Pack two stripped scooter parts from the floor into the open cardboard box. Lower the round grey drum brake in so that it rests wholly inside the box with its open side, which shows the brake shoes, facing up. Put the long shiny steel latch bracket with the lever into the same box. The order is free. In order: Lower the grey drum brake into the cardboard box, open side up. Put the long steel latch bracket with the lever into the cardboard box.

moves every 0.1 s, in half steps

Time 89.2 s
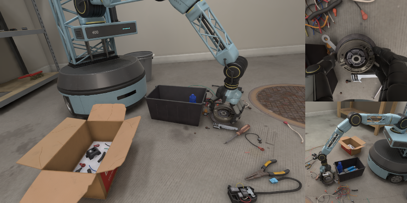C526 R587623439501597524574515434107t500434676i530555678m500565678r470557678e517468453

Rr500487500
Rt500527498i500487499m500477499r500482499
Ri500487499m500476499r500482499
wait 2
Re508498512
Re515496523
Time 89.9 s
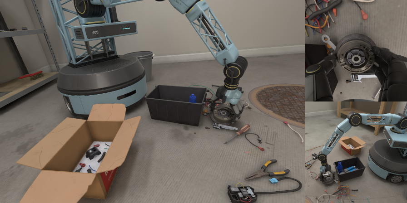C526 R587623439501597524574516434104t500436676i530552678m500563678r470556678e517468453

Re519494531
Re519496531
Re521498535
Re519500531
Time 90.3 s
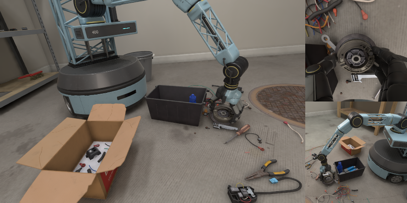C526 R587623439501597524574516434104t500436676i530551678m500563678r470555678e521467460

Re519500534
R502496501e516498528
R503486503
R506472502
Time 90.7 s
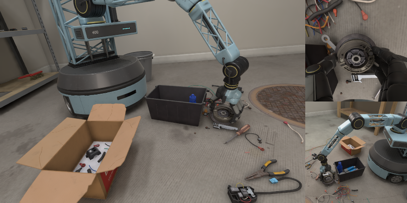C526 R587622439501597524574516434104t500436676i530551678m500563678r470555678e524467465

R508452499
R513434500
R514412501
R516396503
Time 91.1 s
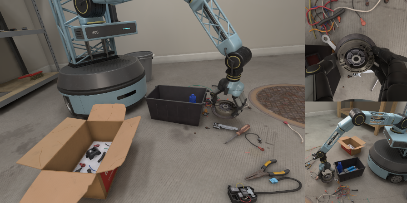C526 R589610439501597524574515434104t500436676i530551678m500563678r470555678e524457466

R519380502
R514372501502502501500
R499366494499508502500
R474376481499512502500
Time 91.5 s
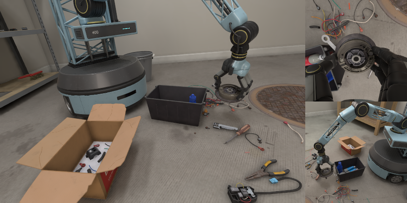C526 R592586439502597523572515432104t500436676i530551678m500563678r470555678e521437469

R440398466499512502500
R409428454499514502500
R388460448497516503500
R380482444497518503500e455444473
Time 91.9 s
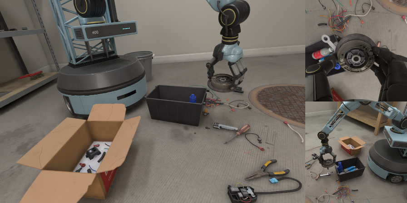C526 R576570431504598520565513425104t500436676i530551678m500563678r470555678e512417467

R379494443497518503500e456456469
R379496443496518502500e454460465
R376496443497520500500e449462461
R376498446497520500500e448466460
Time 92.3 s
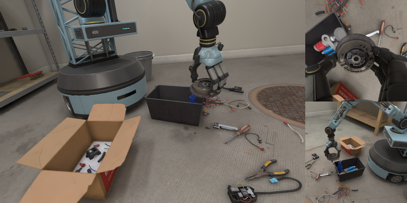C526 R551570420506598517554511417104t500436676i530551678m500563678r470555678e502408460

R378496444496522502500
R378496447496522502500
R375496447497522500500
R374496449497522500500
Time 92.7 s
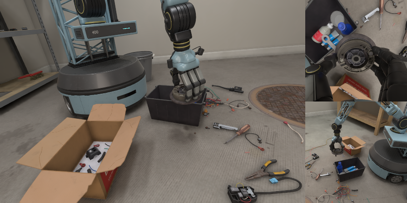C526 R526570409509599513540509409104t500436676i530551678m500563678r470555678e489402451

R375496450497522500500
R376496453497522500500
R373496453496522499500
R374496455497522497500e423484458
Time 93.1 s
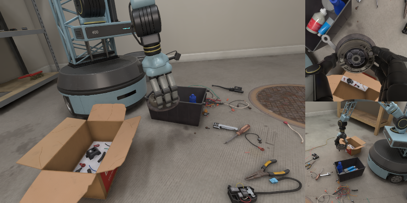C526 R500570399511599509525506403104t500436676i530551678m500563678r470555678e474398442

R373498456498522499500e422488460
R373496456498520499500e416490460
R370494457498520499500e411490461
R372496458498520499500e411492464
